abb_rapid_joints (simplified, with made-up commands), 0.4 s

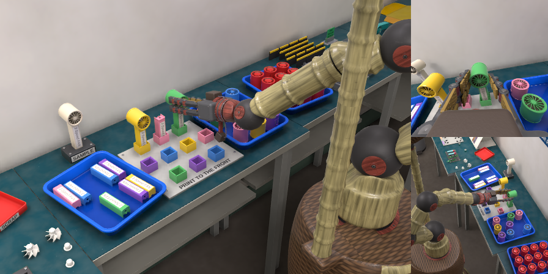R joints -38 -55 95 93 -139 32 160, 545 275 928, 92 27 -27, 23 -96 -17, 47. Torso joints 48. Base. Camera -565 781 1660, 72 -38 -58, -47 -88 -1
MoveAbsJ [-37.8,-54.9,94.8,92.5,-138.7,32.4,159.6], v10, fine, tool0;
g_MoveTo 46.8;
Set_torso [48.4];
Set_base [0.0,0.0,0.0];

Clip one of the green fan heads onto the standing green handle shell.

MoveAbsJ [-37.9,-54.8,95.7,92.2,-139.1,32.9,160.3], v20, fine, tool0;
g_MoveTo 61.8;
